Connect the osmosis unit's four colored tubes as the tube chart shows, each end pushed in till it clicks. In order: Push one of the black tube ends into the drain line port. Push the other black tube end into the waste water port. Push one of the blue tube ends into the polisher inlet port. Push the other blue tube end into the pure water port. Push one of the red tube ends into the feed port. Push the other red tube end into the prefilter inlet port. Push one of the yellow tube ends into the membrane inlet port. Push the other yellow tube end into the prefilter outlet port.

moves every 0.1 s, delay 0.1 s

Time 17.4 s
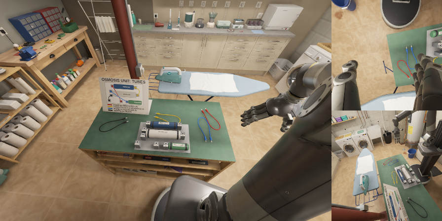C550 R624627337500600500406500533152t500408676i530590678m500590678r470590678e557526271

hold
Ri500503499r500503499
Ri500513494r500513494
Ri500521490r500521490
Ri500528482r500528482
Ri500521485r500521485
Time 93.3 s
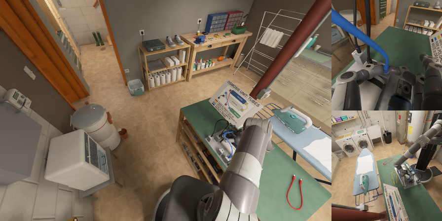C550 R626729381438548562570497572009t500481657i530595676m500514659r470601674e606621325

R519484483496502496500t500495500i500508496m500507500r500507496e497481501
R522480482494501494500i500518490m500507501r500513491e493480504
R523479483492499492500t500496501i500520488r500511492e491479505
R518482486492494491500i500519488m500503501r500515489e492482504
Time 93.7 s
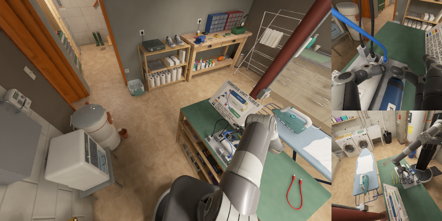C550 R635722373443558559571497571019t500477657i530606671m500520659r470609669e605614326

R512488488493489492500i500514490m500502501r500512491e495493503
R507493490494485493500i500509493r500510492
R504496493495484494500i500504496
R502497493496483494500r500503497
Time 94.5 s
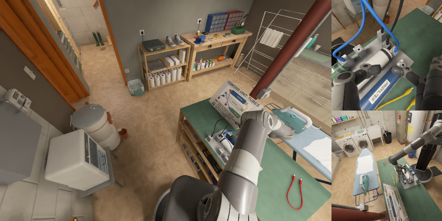C550 R640716364440576524534497594024t500475658i530621661m500522660r470622660e600611328

R500499494498484494500
R500498495498486495500i500505496
R500498495498488496500i500504496
R501498494498490496500i500502498
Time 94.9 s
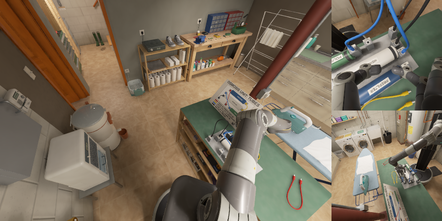C550 R641715362443582508511498599024t500475658i530623658m500522660r470622659e597612331

R502497494498492496500
hold
hold
R500501500499500500500
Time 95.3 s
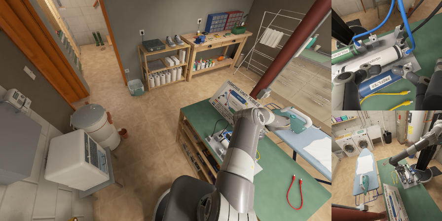C550 R641715360446584501502499600024t500475658i530625657m500522660r470622659e594612332

R500500500e497505502
Re498502501
hold
hold
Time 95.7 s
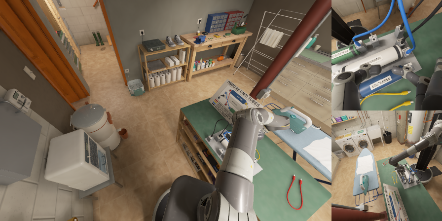C550 R641715360446584500501500600024t500475658i530625657m500522660r470622659e594613333

B500500499
B501500492
B504500480
R501500499 B507500464
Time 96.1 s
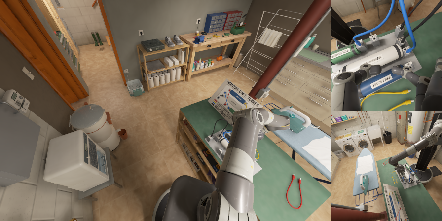C550 R641715360446584500501500600024t500475658i530625657m500522660r470622659e593613333

B510500449
R502501499 B512499438
B514499429
R501500499 B515499423
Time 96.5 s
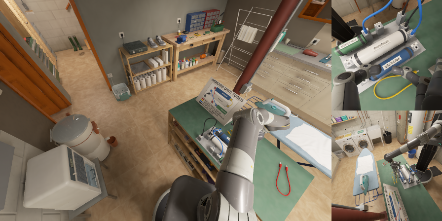C550 R642715359446584500501500600024t500475658i530625657m500522660r470622659e591613333

B516499420
B516499422
B515499426
B513499433
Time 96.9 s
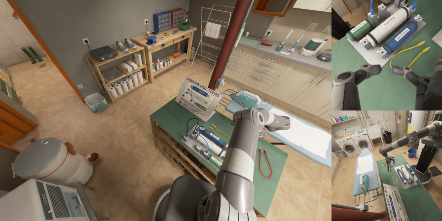C550 R642715359446584500501500600024t500475658i530625657m500522660r470622659e591613333

B511499444
B509499458
R499500501 B506499474
R498500501
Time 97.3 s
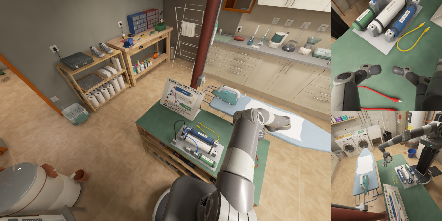C550 R642715359446584501502500600024t500475658i530625657m500522660r470622659e593613333

R498499501
hold
hold
hold
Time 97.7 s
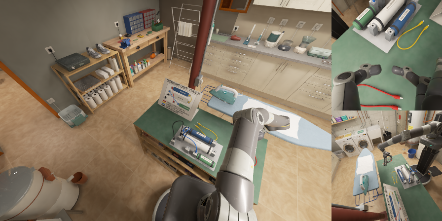C550 R641715360446584501502500600024t500475658i530625657m500522660r470622659e594613333

hold
R502500500500499500500 B500500500
R511503503502495498500
R521507506503491497500
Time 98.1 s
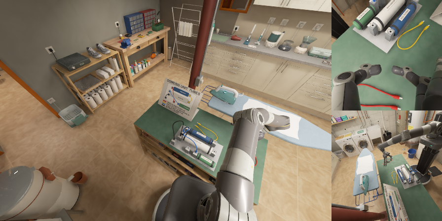C550 R642715360446584500500500600024t500475658i530625657m500522660r470622659e594613333

R528509508504488496500
R532511509506486494500
R532513509507485493500
R530514509508485493500
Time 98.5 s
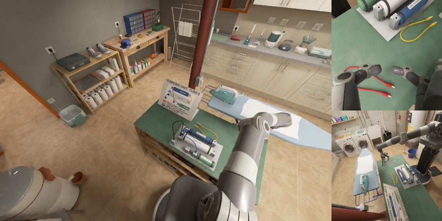C550 R655719363453588496480494598024t500475658i530625657m500522660r470622659e603622327

R526514508508485493500
R522513506508485492500
R518510505507485492500
R515507505506484492500
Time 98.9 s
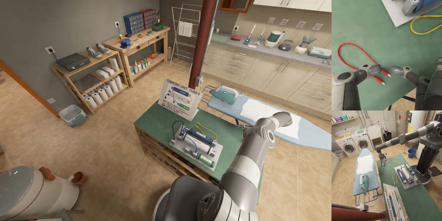C550 R666725366463593496456486589024t500475658i530625657m500522660r470622659e610631320

R514505504505484491500
R513504503505484491500
R511502502504484492500
R510501502504484492500
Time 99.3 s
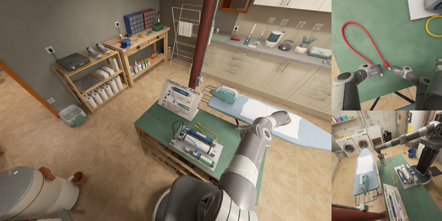C550 R672727367475597495434487574024t500475658i530625657m500522660r470622659e608632322

R510501501505484492500
R510501501505484492500
R509502501504483493500
R509503501504483493500
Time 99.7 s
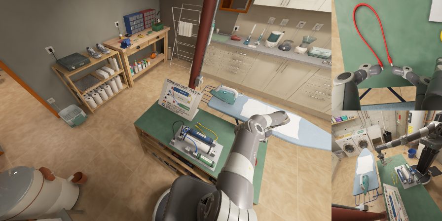C550 R677728368487599498416490554024t500475658i530625657m500522660r470622659e602630327

R509504501505485493500
R508505501505485494500
R507507500505487495500e491507505
R506510500505489496500
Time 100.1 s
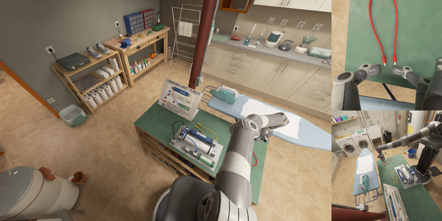C550 R681730368496600503405495532024t500475658i530625657m500522660r470622659e597631330

R504515501503491497500
R503517501502494498500
R502512500502497499500
R501503499501499499500
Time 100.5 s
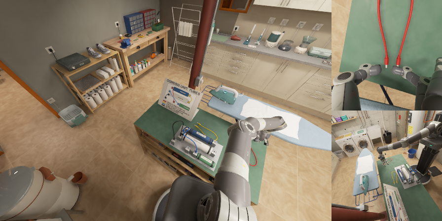C550 R682736369499600507402497520024t500475658i530625657m500522660r470622659e596635330

hold
hold
R500509500
R501518500500499500500
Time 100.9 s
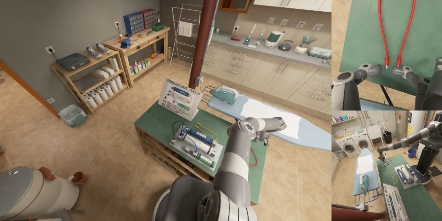C550 R683737369500600507402498520024t500475658i530625657m500522660r470622659e596636330

R500520500
R500516501
R502511500500501500500
R504508498500502500500
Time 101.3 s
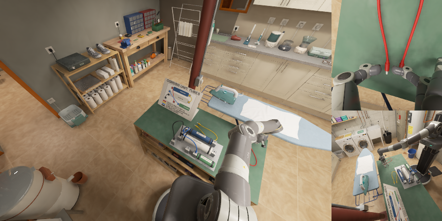C550 R683745369499600507402498519024t500475658i530625657m500522660r470622659e598640328

R507504498501503500500
R508503499501504500500
R509504499500505500500
R508505499500505500500
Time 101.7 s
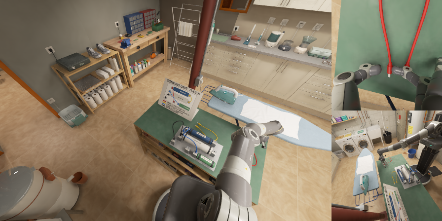C550 R686747368500600507403498524024t500475658i530625657m500522660r470622659e602643325

R505503499
hold
R500500500
hold
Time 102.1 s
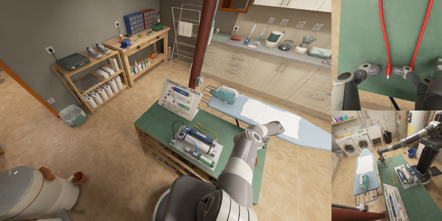C550 R688748368500600507404498528024t500475658i530625657m500522660r470622659e605644322

hold
Rt500504500m500496500r500503497
Rt500505500m500495500
Rm500495500
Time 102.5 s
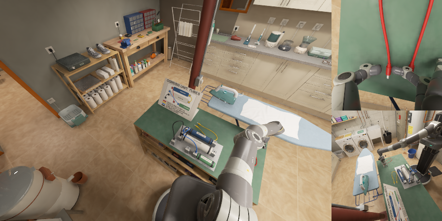C550 R688748368500600508404498528023t500476658i530625657m500522660r470622659e605644322

Rt500504500m500495500r500503497
Rt500503500m500495500
Rt500503500m500495500
Rt500503500m500495500
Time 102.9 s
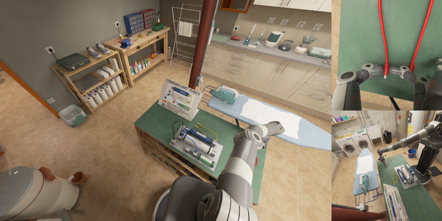C550 R688748368500600508404498528011t500481658i530625657m500515660r470621660e605644322

Rt500501499i500499501m500496498
Rt500507496i500494505m500487492r500501499
Rt500513491i500493506m500479485r500497503
Rt500515491i500493506m500477484r500493505
Rt500516491i500492506m500477485r500492506
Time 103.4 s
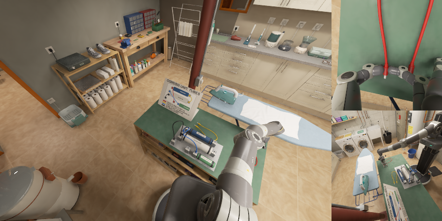C550 R688748368500600507404498528006t500482657i530621660m500512659r470619662e605644322

Rt500515492i500492506m500477486r500492506
Ri500492506r500492505
Ri500492506r500492505
R501500500t500515491i500492505r500495503
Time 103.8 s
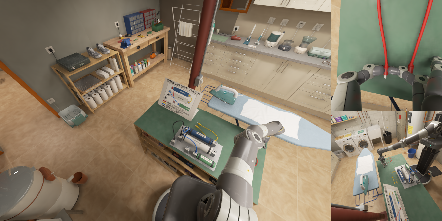C550 R688748368499600508404497528005t500483657i530616664m500512659r470611668e605644322

R501493499i500492505r500493504
R500485499499501499500i500492505r500493504
R497476499497503500500i500492505r500494503
R494470498495506501500i500492505r500495503
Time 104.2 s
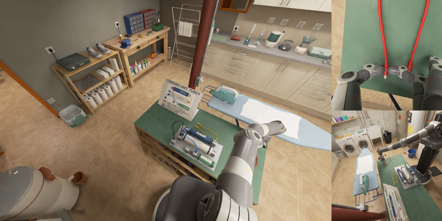C550 R688744368499600508404497528005t500483657i530608669m500512659r470604672e604642323

R492467497494513503500i500492505r500495502
R488469496492519506500
R486472495491524509500
R485475495491528510500i500499500r500497501
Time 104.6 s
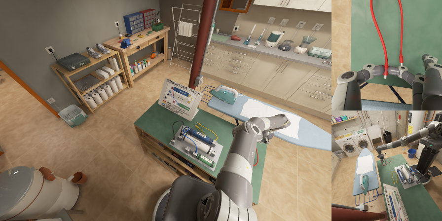C550 R684731366495600499411496546005t500483657i530600675m500512659r470598675e601633327

R484477495492530511500
R482480495493530512500
R482482496495531513500i500498500
R483483497496531514500
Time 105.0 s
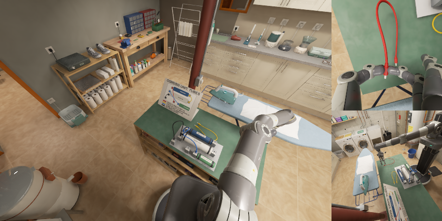C550 R677721364478597494440492580005t500483657i530598675m500512659r470595676e607628323

R483483497498530514500i500496501m500477486
R482484497499530514500
R482484498501530514500
R482485499502530514500e497477502
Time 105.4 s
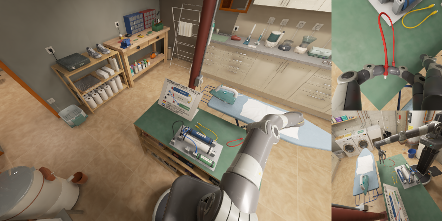C550 R668714363460591505485487598005t500483657i530595676m500512659r470595676e610621322

R482485500503529513500e491475505
R482486501504528512500
R482486501505526511500
R483487501506525510500
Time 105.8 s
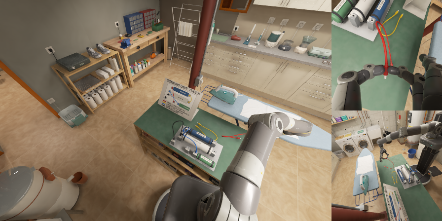C550 R660707364452582530532484594005t500483657i530594676m500512659r470595676e606609324

R484487502506524509500
R484488503506522508500
R484488503506520507500
R485489503507519507500e487478501
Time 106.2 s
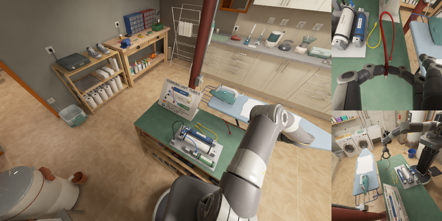C550 R653701366457572555566483573005t500483657i530594676m500512659r470595676e601595325

R485489504507519506500
R485490505507518506500
R485490505507517505500
R485490505507516504500
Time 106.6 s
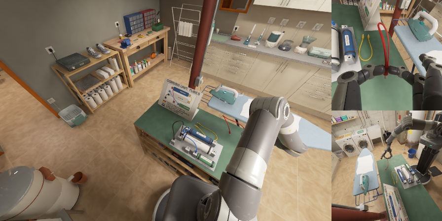C550 R647696368471562573586483549005t500483657i530594676m500512659r470595676e596586325

R485489506507516504500
R484490506507516504500e486482499
R483490506507516503500e484484500
R483490507508517502500
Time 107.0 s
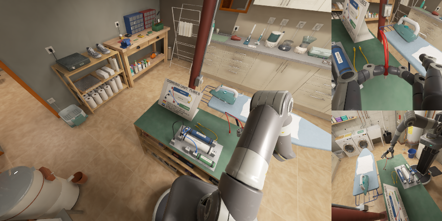C550 R641691371487552584596485524005t500483657i530594676m500512659r470595676e590577324

R482490506508517502500
R481490505508516502500
R480490505508516501500
R478491505508517501500e483490501
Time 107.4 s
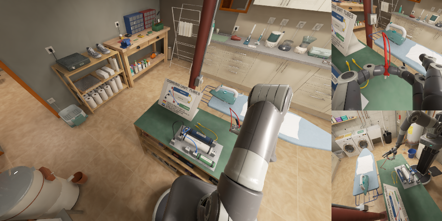C550 R633687374509542590599486497005t500483657i530594676m500512659r470595676e584570323

R476491504508517501500e481492503
R475491504508516500500
R474492502507517500500
R472492500507517500500
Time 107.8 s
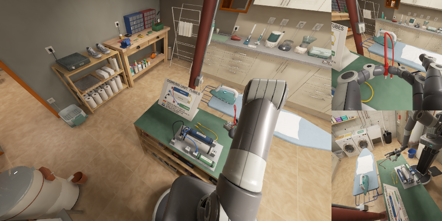C550 R624682375532532589595489470005t500483657i530594676m500512659r470595676e577565323

R469493498507517499500e484501506
R467494496507517499500
R466496493506517499500
R464497491505516499500
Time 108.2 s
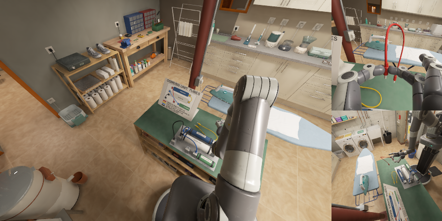C550 R611679374554523581584493446005t500483657i530594676m500512659r470595676e568564325

R460498488504515499500
R457499484504515499500
R455500480503515499500
R453502478502515500500
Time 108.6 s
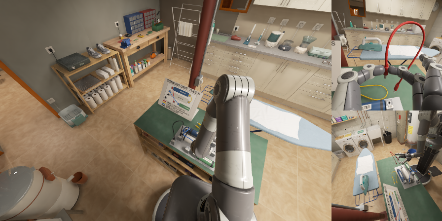C550 R594678368572519567569496428005t500483657i530594676m500512659r470595676e552567329

R453503476502514500500
R454504475502513500500e453509499
R455505474501511501500e459508497
R458506474501510502500e462507495
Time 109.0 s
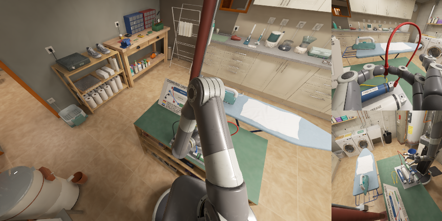C550 R576678358582518554555497417005t500483657i530594676m500512659r470595676e531569330

R460507475501510502500e465508494
R463507477500509502500e469509493
R467507479500507502500e473507493
R472508481500506502500e477507494
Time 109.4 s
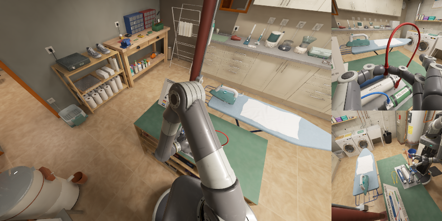C550 R556681345589520540541499409005t500483657i530594676m500512659r470595676e516572327

R476509484500505501500e480509496
R479510487500504501500e483510498
R486508491e489508499
R494504496500501501500
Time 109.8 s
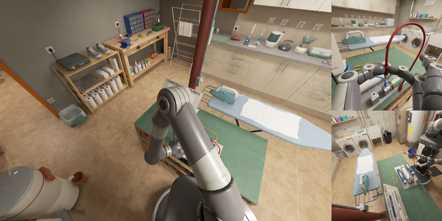C550 R544685337592522533534500406005t500483657i530594676m500512659r470595676e507575325

hold
hold
hold
hold
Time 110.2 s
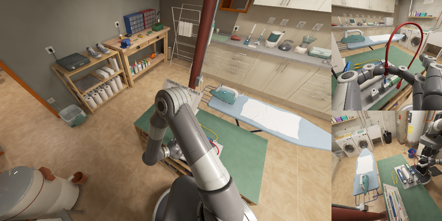C550 R543686336592523533533500406005t500483657i530594676m500512659r470595676e506576325

hold
hold
hold
hold
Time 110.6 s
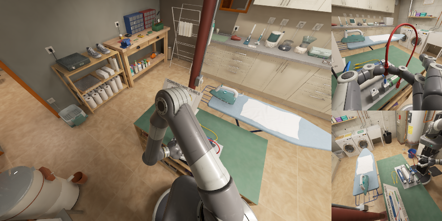C550 R543686336592523533533500406005t500483657i530594676m500512659r470595676e506576325

hold
hold
hold
Rt500515490m500478487
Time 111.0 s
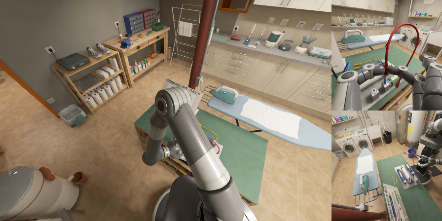C550 R543686336592523533534500406005t500483657i530594676m500512659r470595676e506576325

R501503500500501500500
R501513500499502500500
R502523501498503501500
R504532503497504502500e504527515
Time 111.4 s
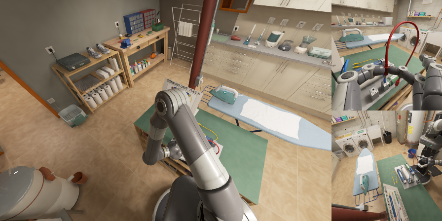C549 R543690336592523530532499405005t500483657i530594676m500512659r470595676e505578326

R506537506497505501500e507533518
R508540509498506500500e505539517
R508540512500506498500e500542513
R505536515501504494500e493546508
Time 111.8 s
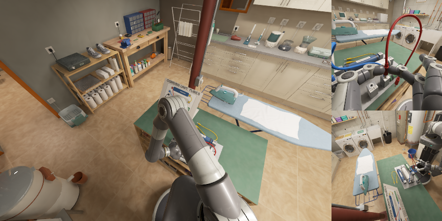C550 R546707339595524521523496403005t500483657i530594676m500512659r470595676e506593333

R501530516502503492500e487546502
R498522517502502492500e486540498
R497514517502501492500e488531496
R497509514502501493500
